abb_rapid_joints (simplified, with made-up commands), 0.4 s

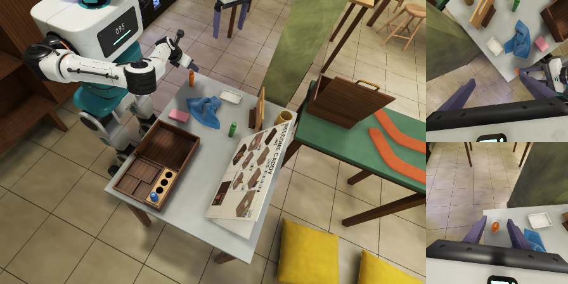R joints 96 -9 -107 104 -122 42 -125, 304 257 141, 15 62 -77, 97 -24 0, 60. L joints 139 55 -122 94 116 -98 3, 440 340 339, 0 0 -100, -50 -87 0, 128. Torso joints 386. Base. Camera 712 -567 935, -13 50 -86, 91 41 10
T_ROB_R: MoveAbsJ [95.9,-8.8,-107.0,104.2,-122.3,42.2,-125.0], v10, fine, tool0;
T_ROB_R: g_MoveTo 59.7;
T_ROB_L: MoveAbsJ [138.8,55.4,-122.2,94.4,116.4,-98.2,3.2], v10, fine, tool0;
T_ROB_L: g_MoveTo 128.0;
Set_torso [386.0];
Set_base [0.0,0.0,0.0];

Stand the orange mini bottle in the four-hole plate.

T_ROB_R: MoveAbsJ [90.3,-9.6,-111.1,101.8,-129.2,40.7,-123.0], v150, fine, tool0;
